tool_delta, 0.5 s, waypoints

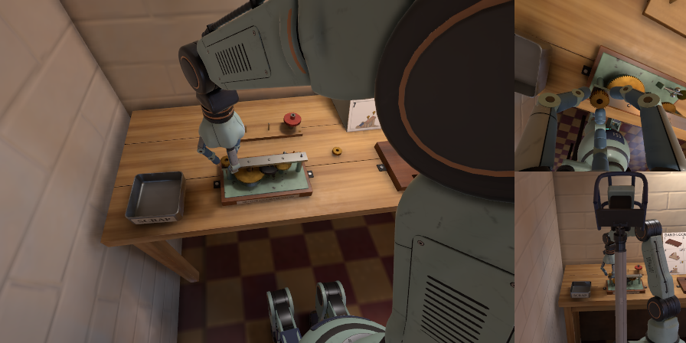R -75 461 343, -1 100 0, 100 1 -2, 34, tips 0 -25 147, 22 13 147, -22 13 147. Base. Camera 575, 0 83 56, 100 0 0

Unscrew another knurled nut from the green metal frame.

R500500500500500568475t500509498i490494498m510494498 B500500500
